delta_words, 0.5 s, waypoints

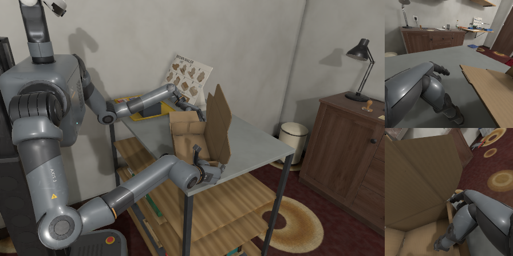R 91 573 813, -5 27 96, 91 40 -7, 68, tips 17 -10 122, 29 106 124, 6 44 75, -13 40 67. L 44 598 1194, 16 74 -65, -97 -1 -25, 71, tips 17 13 122, 29 -106 123, 6 -44 75, -13 -41 67. Base. Camera 1447, 2 46 89, 100 -5 0

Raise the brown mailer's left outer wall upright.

R right 1 down 12 away 1 tipright 1 close 3t490503499i500500500m500501500r500500500 L right 4 down 1 near 12 tipaway 0 open 1t500499501i500499500m500500500r500501500 B500500501
